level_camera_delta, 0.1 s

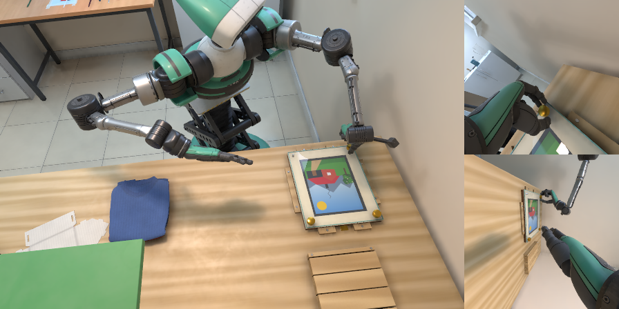R -82 733 407, 34 64 -69, 90 -1 43, 30, tips 55 104 74, 27 144 97, 5 153 102, -18 145 97, -40 123 85. L 388 881 623, 1 100 1, -33 1 -94, 28, tips 15 -25 124, 24 -68 125, 7 -68 125, -10 -41 65, -21 -39 59. Base. Camera 922, -5 82 57, 100 6 0

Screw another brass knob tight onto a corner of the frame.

R500500500500500500501t500500500i500500500m500500500r500499500l500501499 L500500500500500500491t500495500i500504500m500505500r500500501l501500500 B500500500
